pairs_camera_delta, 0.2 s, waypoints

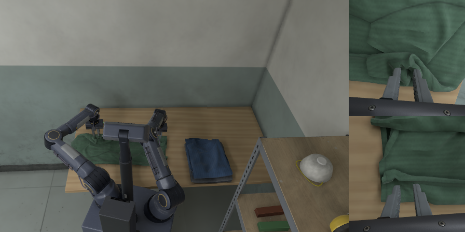R -113 143 1998, -8 68 73, -99 4 -15, 20. L -532 122 1964, -8 71 70, -99 3 -14, 20. Base. Camera 1603, 8 -71 -70

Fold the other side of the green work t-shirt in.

R: position x=+0 y=-2 z=+6 rotation rx=+0.6 ry=+0.1 rz=-0.1 grip=+40 | L: position x=-2 y=-3 z=+5 rotation rx=+0.4 ry=-0.2 rz=+0.2 grip=+22 | base forward=+0 left=-1 turn_left=+0.0
